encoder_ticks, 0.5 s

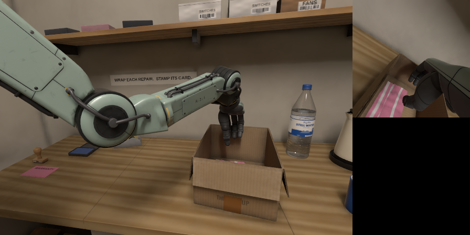R joints 44 34 69 16 -68 -32, 639 -446 142, 1 -7 -100, 97 -25 2, 44, tips 20 25 149, 27 87 150, 5 88 150, -16 88 145. Torso joints 829. Camera -28 -381 417, 94 20 -28, 19 -98 -5
2546,2438,2829,2227,1279,1687,44,20,25,149,27,87,150,5,88,150,-16,88,145,829

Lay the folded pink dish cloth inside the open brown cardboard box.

2555,2551,2800,2254,1099,1704,44,20,25,148,27,88,150,5,88,150,-16,88,145,829
